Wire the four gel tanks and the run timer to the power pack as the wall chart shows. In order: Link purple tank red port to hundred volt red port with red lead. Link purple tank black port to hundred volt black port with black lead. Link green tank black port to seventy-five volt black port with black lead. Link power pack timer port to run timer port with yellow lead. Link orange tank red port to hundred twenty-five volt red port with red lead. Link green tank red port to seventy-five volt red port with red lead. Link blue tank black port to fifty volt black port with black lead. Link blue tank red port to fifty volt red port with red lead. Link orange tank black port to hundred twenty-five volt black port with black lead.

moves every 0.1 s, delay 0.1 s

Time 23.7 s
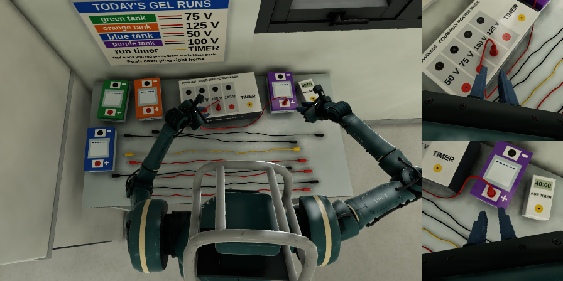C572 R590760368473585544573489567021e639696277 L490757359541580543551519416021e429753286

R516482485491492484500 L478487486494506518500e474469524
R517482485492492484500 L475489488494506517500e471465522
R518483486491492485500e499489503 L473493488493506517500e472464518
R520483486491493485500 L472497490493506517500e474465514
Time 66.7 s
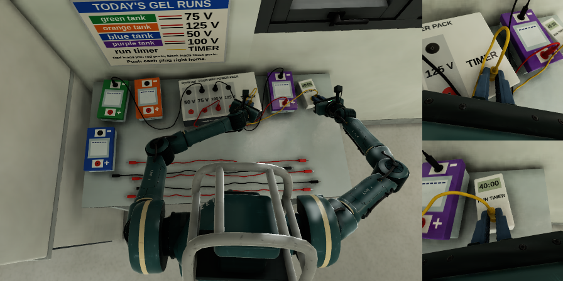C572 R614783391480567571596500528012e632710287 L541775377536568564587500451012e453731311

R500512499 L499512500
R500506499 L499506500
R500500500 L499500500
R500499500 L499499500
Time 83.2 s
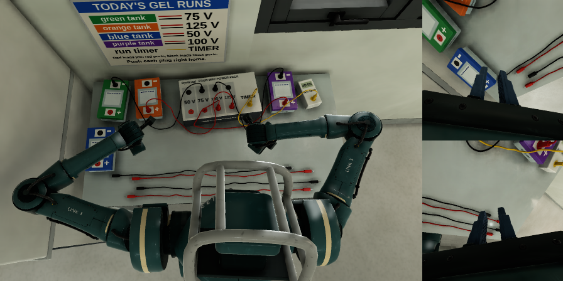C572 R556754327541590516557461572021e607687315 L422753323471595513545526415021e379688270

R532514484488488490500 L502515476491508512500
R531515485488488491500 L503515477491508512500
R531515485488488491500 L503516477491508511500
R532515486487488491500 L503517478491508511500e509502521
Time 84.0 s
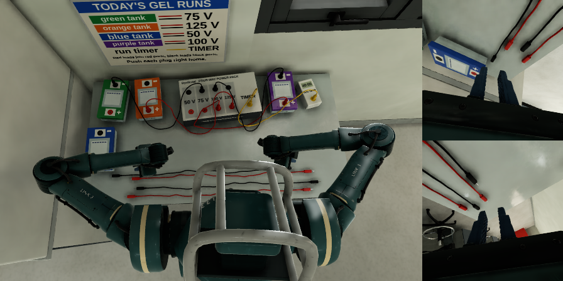C572 R583767315561579504518482597021e617692307 L424767304443582501515512402021e388693287

R531517487488488491500 L502523487491508511500
R532521487489489492500 L501527491491508511500
R532525487490490493500 L500530493492507509500
R523524490493494495500 L500526496496504506500
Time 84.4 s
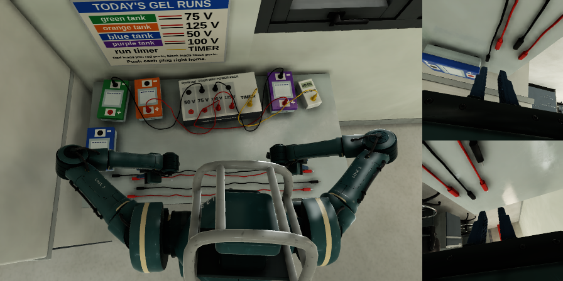C572 R596776309569572502500497600021e621696304 L424778300431572499503501400021e397701297

R511519495 L500519499
R502511499 L500510500500500500500
R500504499500500500500
R500500500
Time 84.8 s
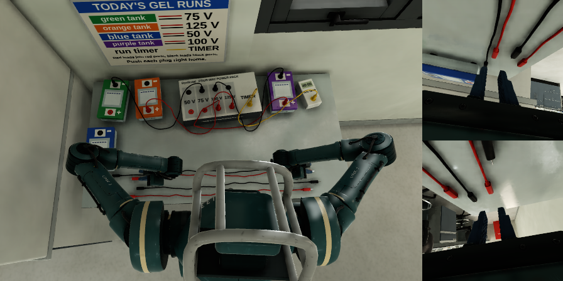C572 R599781308571571501498500600021e621698304 L424783299429571499502500400021e399705299

hold
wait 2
R502501500 L489502500500500500479
R504503500 L478504499
R505506500500499500500 L469506498
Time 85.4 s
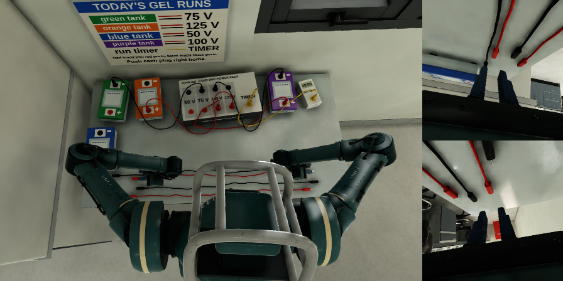C572 R600782308571571501498500600021e621698303 L421783299429571499502500400012e396704296

R506509500 L465508498
R507512500500499500500 L465512498
R506516501500499500500e503512496 L468517498e485503476
R504522500500499500500e501519495 L476523499499500500500e491512483
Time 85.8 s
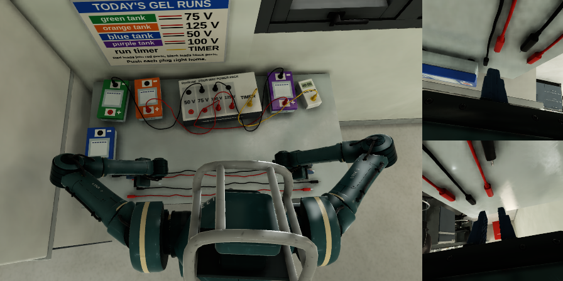C572 R602786308571571502497500600021e622701302 L408788299430571499502500400000e388702286

R503526500500499500500e498520498 L485526499e497517489
R501522500 L493522500e501515496
R500515500 L498515500
R500507500 L500507500501500500500
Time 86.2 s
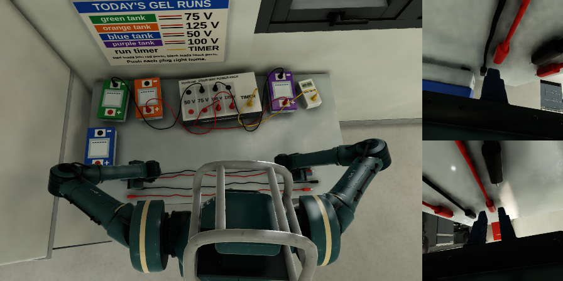C572 R603796308571570503496500600021e620708302 L402798298429571498502499400000e388708283

L501502500501500500521
hold
hold
hold
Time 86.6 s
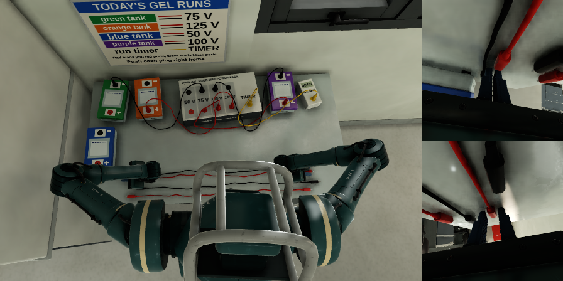C572 R603796308571571503496500600021e620708302 L402798299429571499502501400013e388708284

hold
hold
hold
hold
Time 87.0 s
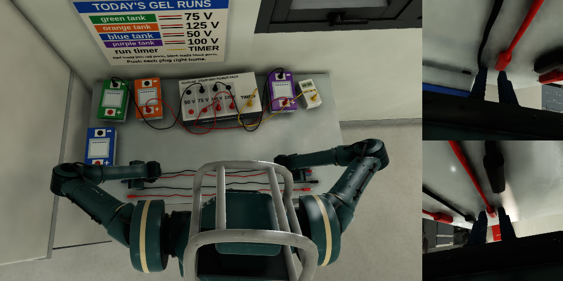C572 R603796308571571503496500600021e620708302 L402798299429571499502501400020e388708284

L502502497
L508502497
L516502498
L521503499
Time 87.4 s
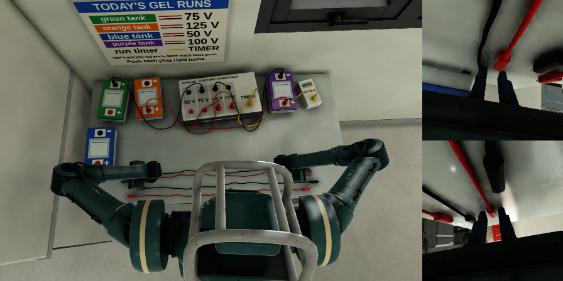C572 R603796308571571503496500600021e620708302 L403798299429570499502501400021e389709285

L523503500
L524503500
L523503500
L517503500
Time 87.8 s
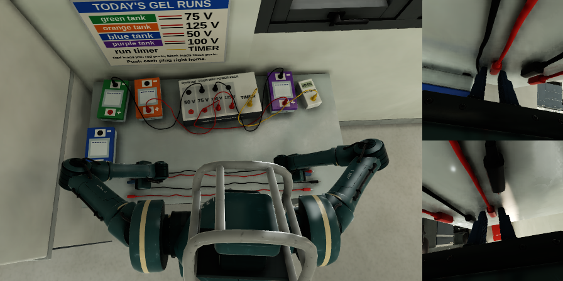C572 R603796308571571503496500600021e620708302 L411798299428569498502500400021e393712290

hold
hold
hold
R500502500 L507503500
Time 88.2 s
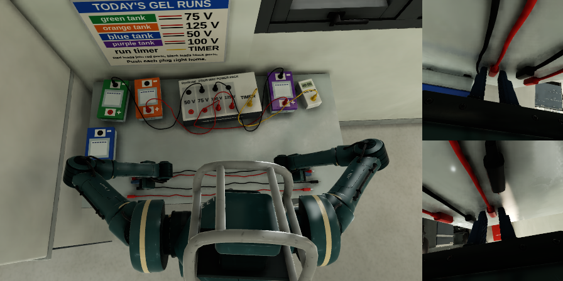C572 R603796308571571503496500600021e620708302 L413798299428569498502500400021e394713291

R501504500e502506496 L510503501
L510503501
R502502500
L505503500
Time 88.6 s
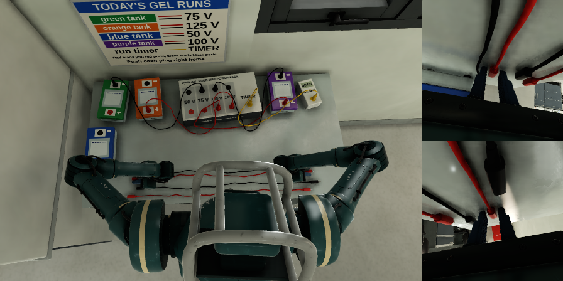C572 R603797308571571503496500600021e621709301 L414798299428569498502500400021e395714292

R502502500500500500479 L504503500500500497479
hold
hold
hold
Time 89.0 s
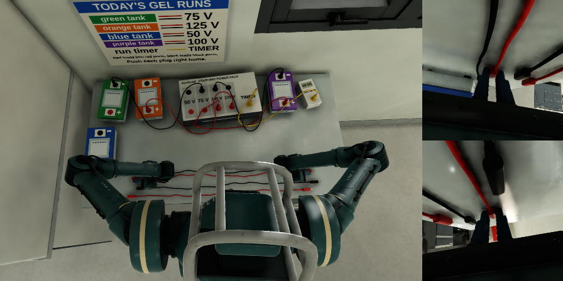C572 R603797308571571504496499600012e621709301 L415798299429570498502500400012e395713291

R498497499 L504499501
R494487499500501501500 L505493501501499498500
R486473501502502504500 L505483500503496496500
R479462501504504508500 L504474500507493493500
